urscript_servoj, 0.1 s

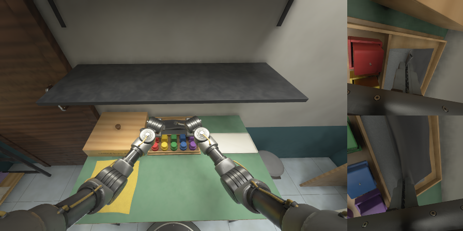R joints 31 -1 -30 71 2 -69 -62, 673 -95 829, 54 2 -84, 84 2 54, 3. L joints 30 -1 -33 72 7 -71 -63, 667 95 828, 53 1 -85, 85 1 53, 3. Torso joints 818. Base. Head 0 46. Camera 131 0 1515, 70 0 -72, 0 -100 0
servoj([0.5323, -0.0101, -0.5296, 1.2412, 0.0293, -1.2094, -1.0867]) # right
rq_move(249) # right
servoj([0.5273, -0.0125, -0.5681, 1.2522, 0.1212, -1.2342, -1.1052]) # left
rq_move(249) # left
set_torso([0.818])
set_base([0.000, 0.000, 0.0000])
set_head([0.0005, 0.8003])

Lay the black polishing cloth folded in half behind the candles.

servoj([0.5252, -0.0065, -0.5337, 1.2554, 0.0321, -1.2157, -1.0853]) # right
rq_move(243) # right
servoj([0.5203, -0.0087, -0.5738, 1.2632, 0.1250, -1.2374, -1.1034]) # left
rq_move(244) # left
set_base([0.000, 0.000, 0.0007])
set_head([0.0005, 0.8014])
